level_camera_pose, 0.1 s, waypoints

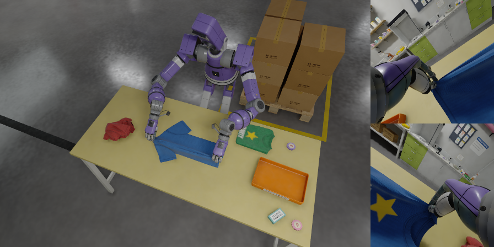R -275 1300 854, -6 99 -13, -38 -14 -92, 0, tips 16 45 122, 18 59 126, 4 58 125, -13 53 121. L 119 1299 693, -5 99 -13, 37 14 92, 0, tips 16 -45 122, 24 -57 125, 4 -56 125, -12 -51 122. Base. Camera 1432, -4 80 60, 100 5 0
R431825463494599487462486408000t500500500i500500500m500500500r500500500 L530825423495599487537514592000t500500500i500500500m500500500r500500500 B500500500

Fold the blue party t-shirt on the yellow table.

R431822465493598484462483409000t503523488i502479491m500494497 L530822424494599484537517591000t502477488i496517493m500509496
